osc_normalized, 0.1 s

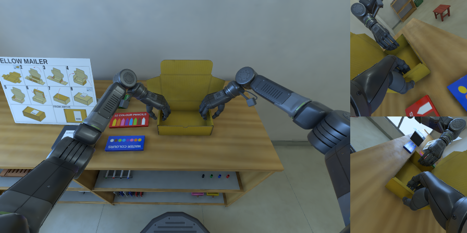R 537 -161 55, 0 5 -100, -10 99 5, 24, tips 15 29 123, 21 68 125, 4 66 124, -12 65 121, -28 69 109. L 531 72 55, 0 -5 -100, 7 100 -5, 23, tips 15 -28 123, 20 -67 125, 4 -67 124, -12 -65 121, -28 -68 109. Base. Head 0 47. Camera 90 -1 571, 66 0 -75, 0 -100 0

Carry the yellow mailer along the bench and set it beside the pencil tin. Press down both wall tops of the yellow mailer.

[-0.005, -0.037, 0.072, -0.029, -0.047, -0.048, 0.46, 0.000, 0.000, 0.000, 0.000, 0.000, 0.000, 0.000, 0.000, 0.000, 0.000, 0.000, 0.000, 0.000, 0.000, 0.000, 0.016, 0.042, 0.071, 0.029, -0.045, 0.019, 0.46, -0.003, -0.006, 0.004, 0.000, 0.000, 0.000, 0.000, 0.000, 0.000, 0.000, 0.000, 0.000, 0.000, 0.000, 0.000, 0.000, 0.000, 0.000, 0.000, 0.000]
